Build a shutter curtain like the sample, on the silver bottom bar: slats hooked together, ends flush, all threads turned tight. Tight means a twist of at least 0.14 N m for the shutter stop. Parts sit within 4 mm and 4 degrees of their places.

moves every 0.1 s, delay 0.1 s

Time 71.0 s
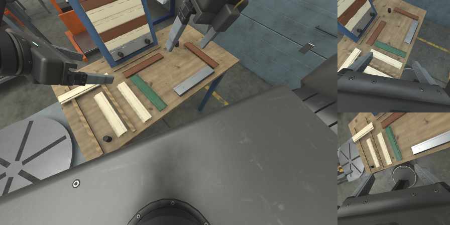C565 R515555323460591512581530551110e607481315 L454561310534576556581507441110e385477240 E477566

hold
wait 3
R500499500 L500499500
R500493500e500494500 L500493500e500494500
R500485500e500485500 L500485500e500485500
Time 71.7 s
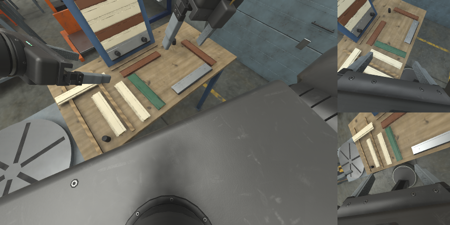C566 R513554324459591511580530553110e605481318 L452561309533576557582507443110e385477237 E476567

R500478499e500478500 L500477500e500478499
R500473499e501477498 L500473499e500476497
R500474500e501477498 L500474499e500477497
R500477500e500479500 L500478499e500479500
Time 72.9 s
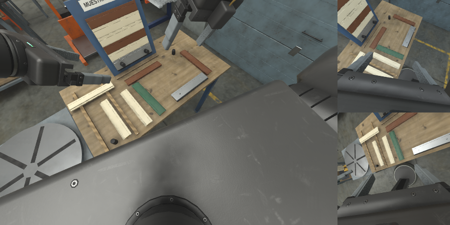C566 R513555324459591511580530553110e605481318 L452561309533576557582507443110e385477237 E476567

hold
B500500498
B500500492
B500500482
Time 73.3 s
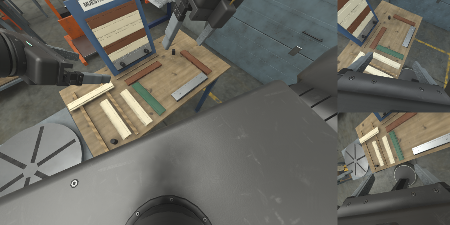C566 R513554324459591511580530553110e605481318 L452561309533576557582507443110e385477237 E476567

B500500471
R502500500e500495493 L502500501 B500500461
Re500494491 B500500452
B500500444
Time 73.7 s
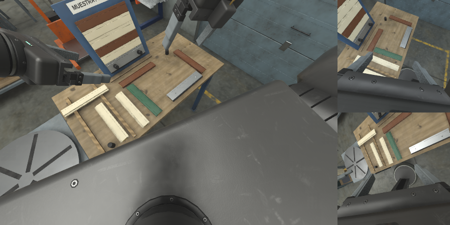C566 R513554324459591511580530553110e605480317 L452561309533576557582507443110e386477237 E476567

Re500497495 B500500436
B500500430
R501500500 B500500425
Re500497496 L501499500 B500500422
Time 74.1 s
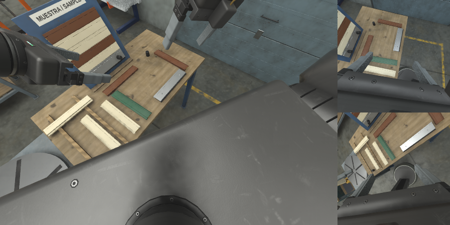C566 R513554324459591511580529553110e605479315 L452561309533576557582507443110e386477237 E476567

B500500418
B500500417
L501500500 B500500418
B500500419
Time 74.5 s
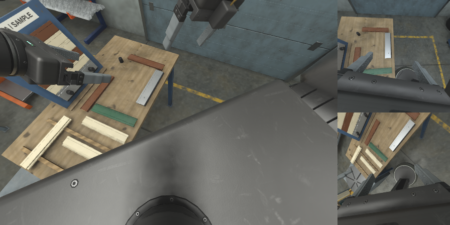C566 R513555323459591511580530553110e605478314 L452561309533576557582507443110e386477237 E476567

B500500420
B500500425
B500500430
B500500436
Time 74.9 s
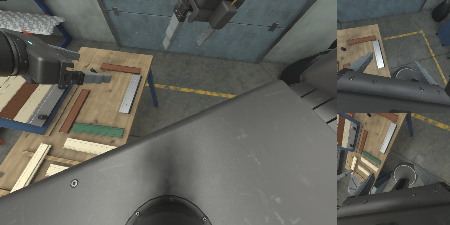C566 R513555323459591511580530553110e605478314 L452561309533576557582507443110e386477237 E476567

L499500499 B500500444
Re500502503 B500500450
L499500499 B500500460
R499500500e500504505 B500500470
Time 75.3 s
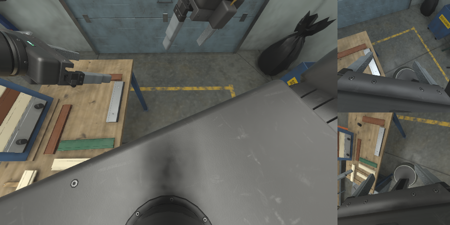C566 R513555324459591511580530553110e606478312 L452561309533576557582507443110e386477239 E476567

Re500504506 L499500499 B500500480
B500500490
R498500500e499505509 B503500497
B510500500
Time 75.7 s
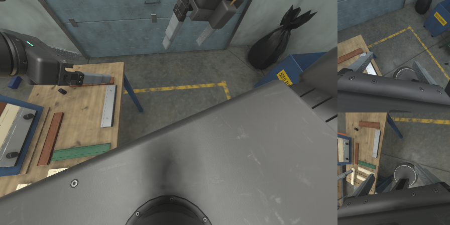C566 R513555324459591511580530553110e605480316 L452561309533576557582507443110e385477237 E476567

B520500501
B530500501
L498501505 B539500501
R498501504 B547500501
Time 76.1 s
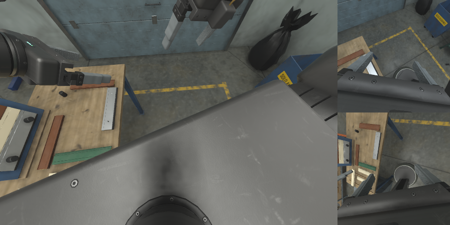C566 R513554324459591511580529553110e604481319 L452561309532575557582508443110e385477238 E476567

B554500501
B560500500
B565500500
L499501502 B568500500
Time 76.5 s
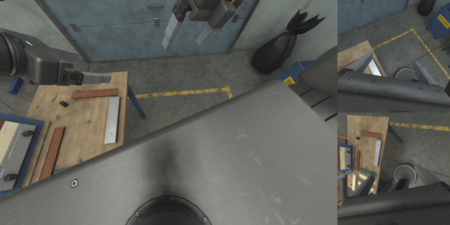C566 R513554324459591511580530553110e603481321 L452561309533576557582507443110e384477240 E476567

B571500501
B571500501
B570500501
B570500500
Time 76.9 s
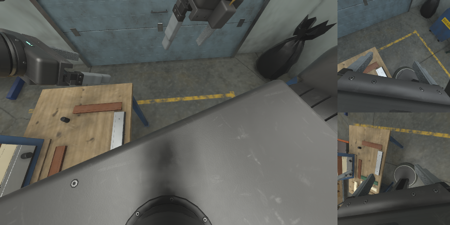C566 R513555323459591511580530553110e605481317 L452561309533576557582507443110e386477236 E476567

B566500500
B561500500
B556500501
B548500501
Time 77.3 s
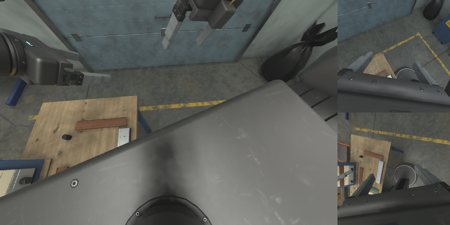C566 R513554323459591511580530553110e604481320 L452561309533576557582507443110e384477239 E476567

B540500500
B532500500
B523500500
B514500500
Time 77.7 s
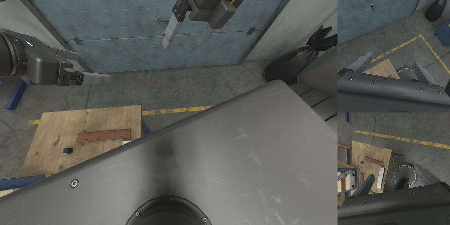C566 R513555323459591511580530553110e605481317 L452561309533576557582507443110e386477236 E476567

B505500501
B500500506
B499500513
B500500521
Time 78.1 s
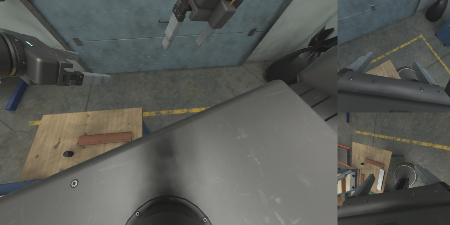C566 R513555323459591511580530553110e605481317 L452561309533576557582507443110e385477236 E476567

Re500497496 Le505496497 B500500528
Le508493495 B500500536
B500500544
L500499498e506494496 B500500550
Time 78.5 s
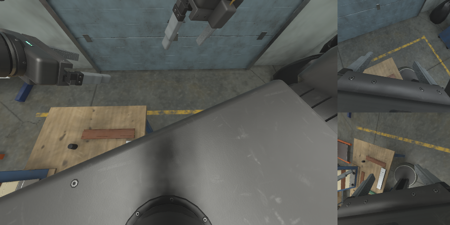C566 R513554323459591511580530553110e605480316 L452561309533576557582507443110e387475236 E476567

Le506494496 B500500556
R499500499 B500500561
Re499502504 L499500500e505496498 B500500567
Le506494497 B500500572
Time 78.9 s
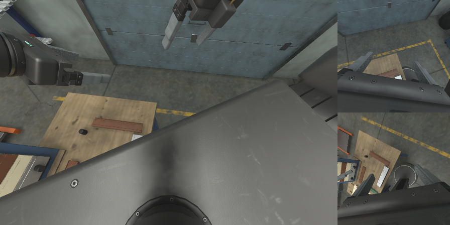C566 R513554324459591511580530553110e605480317 L452560309533576557582507443110e389474235 E476567

L499500500 B500500576
Le505497498 B500500579
R499499499 B500500581
B500500584
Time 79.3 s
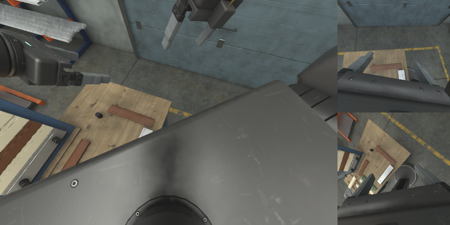C566 R513555323459591511580530553110e605480318 L452561308533576557582507443110e391472234 E476567

Le504497499 B500500587
B500500586
B500500587
L500500499 B500500586
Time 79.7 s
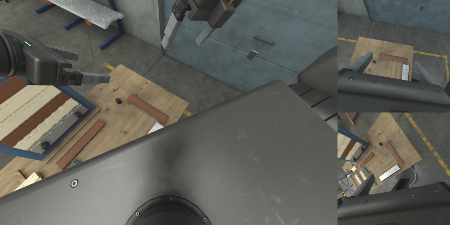C566 R513554324459591511580530553110e605480318 L452561309533576557582507443110e393471233 E476567

B500500584
B500500582
B500500580
B500500576
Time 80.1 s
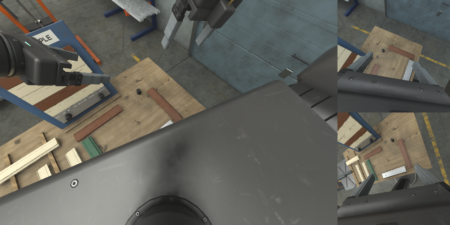C566 R513554324459591511580530553110e605480318 L452561308533576557582507443110e393471233 E476567

Le497502502 B500500572
B500500567
Le496504502 B500500562
L501500500 B500500556
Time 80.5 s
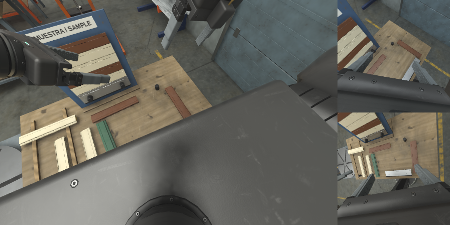C566 R513554324459591511580530553110e602480320 L452561308533576557582507443110e391472231 E476567

Le495505503 B500500550
B500500543
R502500500 Le493506503 B500500536
B500500529
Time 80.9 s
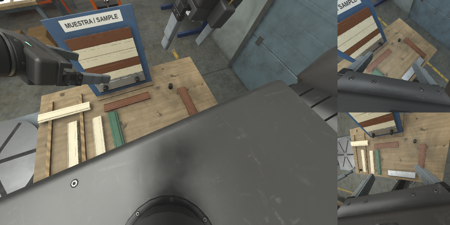C566 R513554324459591511580529553110e605480318 L452561309533576557582507443110e390473235 E476567

Le494506503 B500500521
B500500514
L501500501e489510507
hold
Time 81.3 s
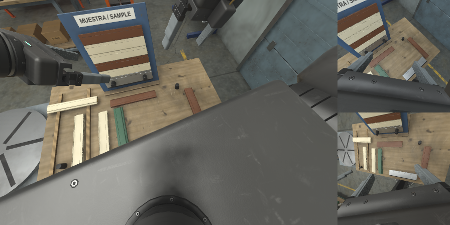C566 R513554324459591511580529553110e605481318 L452561309533576557582507443110e388475235 E476567

R501500500
hold
hold
hold
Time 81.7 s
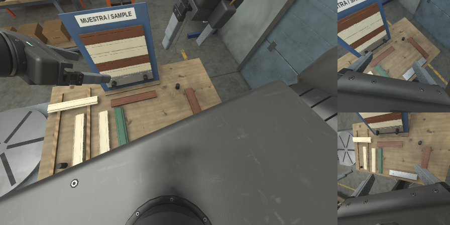C566 R513554324459591511580530553110e605481318 L452561309533576557582507443110e385477237 E476567

hold
hold
hold
E516488
E543467
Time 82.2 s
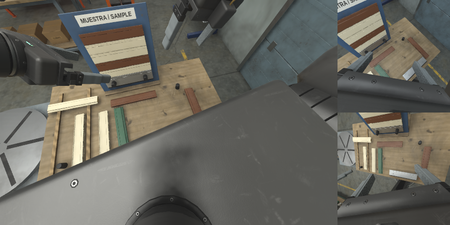C566 R513554324459591511580530553110e605481318 L452561309533576557582507443110e385477237 E476567

E573445
E588433
E579440
E552460
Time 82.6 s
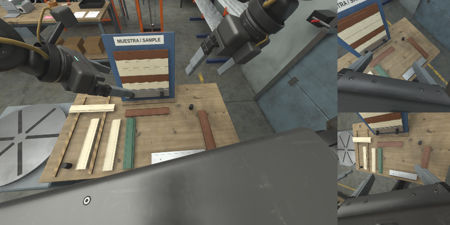C556 R533557317463591520590530533110e621483290 L470563316545576548567507426110e389480262 E490557

hold
hold
hold
hold
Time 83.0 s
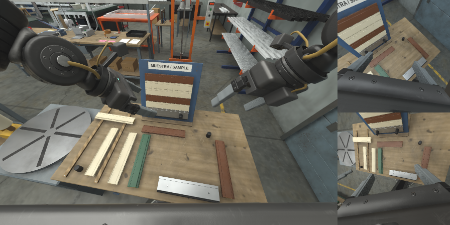C548 R547559309467591526594530517110e629486267 L485566319553576539553507415110e395482280 E500549

hold
hold
R502510504500496499460e493492496 L492509503497496503460e499505507
R505522508500490497460e489491501 L483520506493492506460e499509514
R508536514500485495460e496507524 L473533509488488509460e503510517
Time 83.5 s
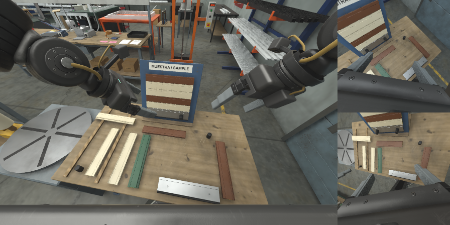C548 R548561309467591526594529518110e628485266 L484567320551577539554507416110e395483282 E500549

R509546519500481494460e506529548 L466542512484485511460
R512553522500478493460e510543558 L462547514482483513467e507517527
R514554523501477493473 L461548515482482514500e507522532
R513554521501477493500 L460547512482481514500e504529534
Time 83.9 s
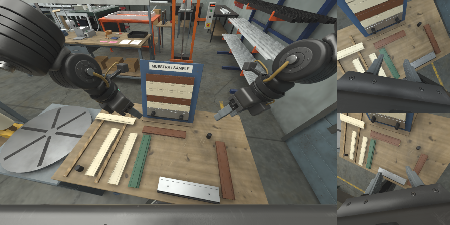C548 R552581317470594516587520545058e629493281 L469585324529592527571498430052e397488290 E500549

R511554519501477492500e496536541 L458546507483480513500e501535533
R510552519501477492500e496541539 L456544503484478511500e494538528
R511553520501477492500e494540535 L455543500486475509500e487541523
R513554522501477493500e494542532 L454540494489472507500e478540513
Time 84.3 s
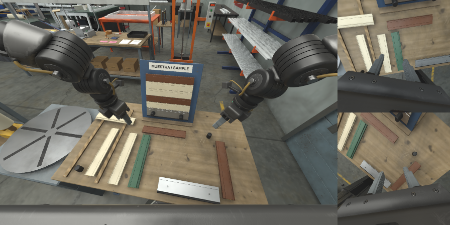C548 R557604326476597508569511572052e627509299 L452604327507599509589497455052e396502304 E500549

R513553522501477493500e491540529 L454537488492470505500e469541504
R513553521501477492500e488537527 L453533482496468503500e461539493
R512552520502477492500e487539524 L454530478499467501500e455540483
R512552520502477493500e486539522 L453528476500467500500e454536474
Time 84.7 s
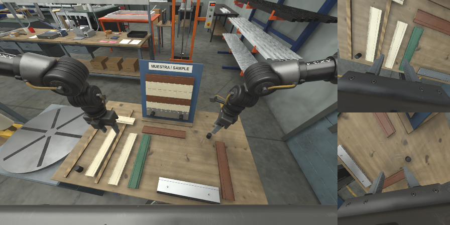C548 R561624333483599502546506589052e623526311 L435618322500600500600500492052e383519305 E500549

R513552521501477493500e484536520 L453528476500466500500
R513551522501477493500e483538518 L454527477500466501500
R512549521501479493500e485542515 L455528476500466501500
R510540517501483494500e488537510 L455528476500466500500e463535455
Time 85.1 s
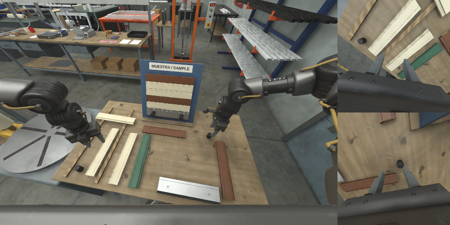C548 R567645342493600499515502599052e617542320 L416630313500600500592500540052e366533292 E500549

R507529512501487496500 L454528476500466500500e464537449
R503515506501493498500 L452529475500466500500
L454528476500466500500
Re500500501 L457530477500467501500e481528449
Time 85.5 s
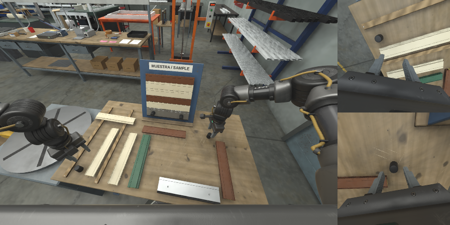C548 R570658347500600499496501600052e613553323 L397641303501600500562500579052e352546272 E500549

L462531480500471501500
R501500501 L475530488500482501500
L488527495
L498516500
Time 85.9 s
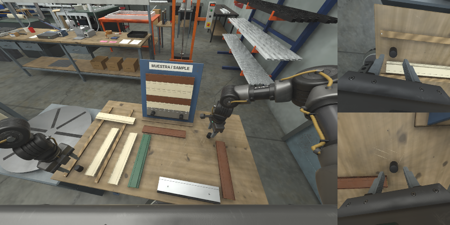C548 R570658348500600500496500600052e613552323 L381655295500600500526500597052e346555255 E500549

L501505501500500500500
hold
hold
hold
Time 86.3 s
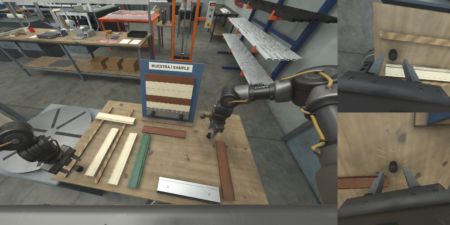C548 R570658348500600500496500600052e613552323 L381658294500600500525500597052e346556256 E500549

L500500500
R500506500 L500506500
R500515499 L501515499e501507502
R500523498 L501522498
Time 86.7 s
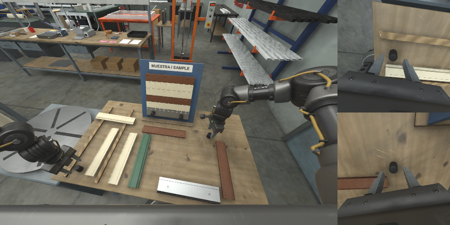C548 R570660348500600500496500600052e613553323 L381660294500600500526500597052e347556257 E500549

R500525499 L500525498
R500520500 L500520500501500500500
R500510500 L500510500
R500502500
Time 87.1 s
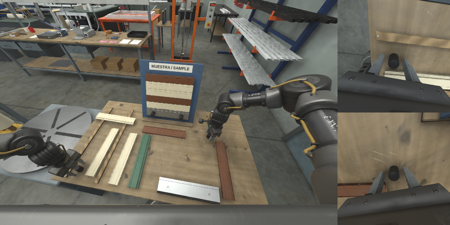C548 R570669347500600500496500600052e611560323 L381669294500600500525500597052e348561259 E500549

hold
hold
hold
hold
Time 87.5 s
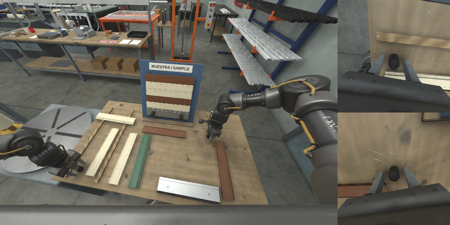C548 R570669348500600500496500600052e611560324 L381669294500600500525500597052e347561260 E500549

L501502500
L501504500
L500505500
L500505500
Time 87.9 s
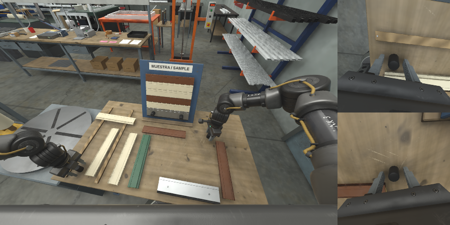C548 R570669348500600500496500600052e611560324 L381670294500600500525500597052e348561260 E500549

L500505500
L500505500
L500505500
L500500500
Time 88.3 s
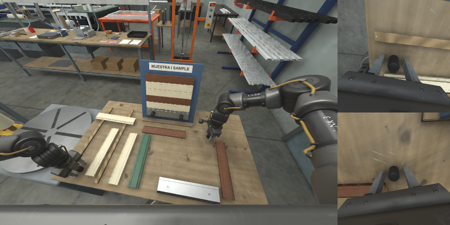C548 R570669348500600500496500600052e610560324 L381672294500600500525500597052e348562261 E500549

hold
hold
hold
hold
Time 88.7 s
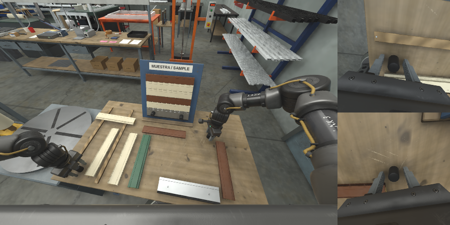C548 R570669347500600500496500600052e611560324 L381672294500600500525500597052e348562261 E500549

hold
L501495500
R500500500500500500460 L501491499500500500460
R500500500500500500460 L500492499500499500460
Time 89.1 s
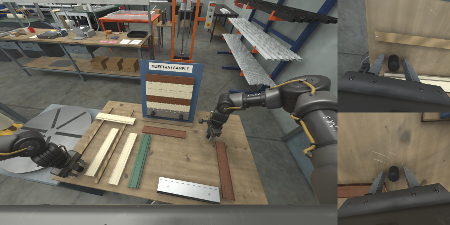C548 R570669347500600500496500600052e611560324 L382670294500600500525500597052e348562260 E500549

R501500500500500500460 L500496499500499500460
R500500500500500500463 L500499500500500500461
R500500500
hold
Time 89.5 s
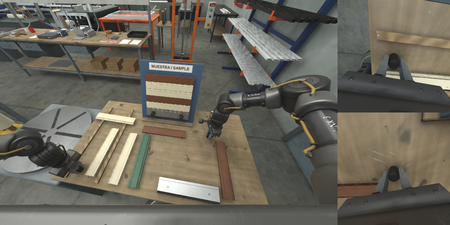C548 R570669348500600500496500600028e611560324 L381669294500600500525500597028e347561259 E500549

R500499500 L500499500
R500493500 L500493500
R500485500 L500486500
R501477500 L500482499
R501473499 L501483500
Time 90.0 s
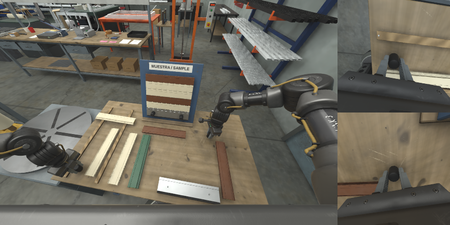C548 R570666348500600500496500600028e611558323 L381666294500600500525500597028e347560258 E500549

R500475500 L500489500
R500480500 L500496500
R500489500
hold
